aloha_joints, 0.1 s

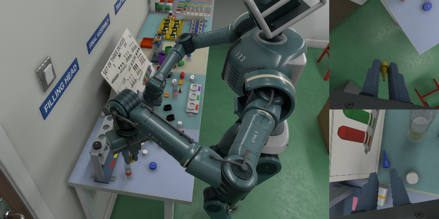R joints 67 14 -90 86 -133 93 147, 490 -57 68, 29 -26 -92, -92 -34 -19, 19. L joints 100 75 -83 99 95 -106 -25, 418 418 325, 1 0 -100, -78 -63 -1, 14. Torso joints 451. Base. Camera 243 897 991, 11 -72 -69, -99 -16 0
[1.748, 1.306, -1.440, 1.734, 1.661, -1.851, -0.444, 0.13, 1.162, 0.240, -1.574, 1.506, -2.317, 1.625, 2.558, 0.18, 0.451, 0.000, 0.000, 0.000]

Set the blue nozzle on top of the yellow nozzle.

[1.747, 1.305, -1.440, 1.734, 1.660, -1.850, -0.442, 0.09, 1.150, 0.242, -1.578, 1.485, -2.326, 1.607, 2.555, 0.18, 0.451, 0.000, 0.000, 0.000]
